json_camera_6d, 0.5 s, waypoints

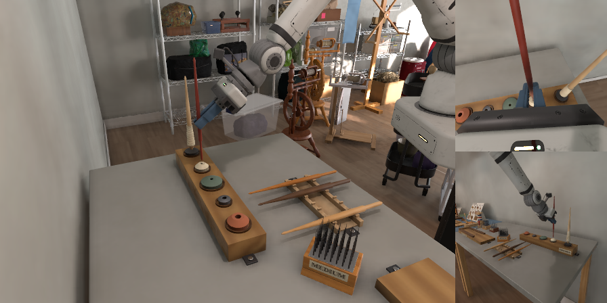R -68 -72 763, -72 68 13, -25 -44 86, 8. Camera 1258, -3 -89 -45
{"arm": {"position": [-0.068, -0.072, 0.763], "rotation": [-0.643, -0.591, -0.486, -0.253, -0.435, 0.864], "gripper": 0.008}}

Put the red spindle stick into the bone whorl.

{"arm": {"position": [-0.067, -0.047, 0.777], "rotation": [-0.644, -0.591, -0.486, -0.253, -0.435, 0.864], "gripper": 0.000}}
